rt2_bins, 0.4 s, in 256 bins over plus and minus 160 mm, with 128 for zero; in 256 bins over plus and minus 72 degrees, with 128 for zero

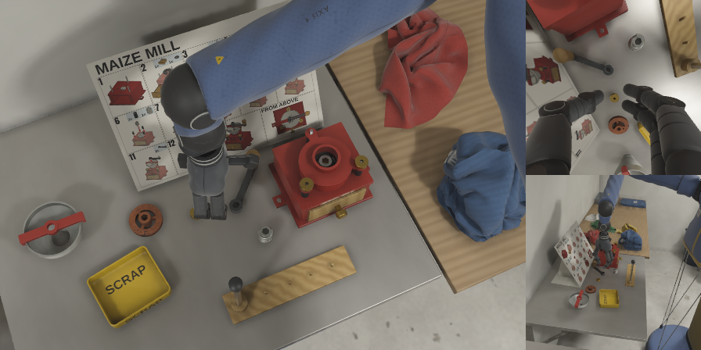R 678 -66 112, -1 0 -100, -83 56 1, 30, tips 0 -27 176, 15 26 178, -15 26 178. Base. Camera 249 67 1213, 35 -19 -92, -50 -86 -1

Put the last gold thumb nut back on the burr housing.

0 143 157 104 128 127 167 203 128 128 128 128 128 128 128 128 128 128 128 128
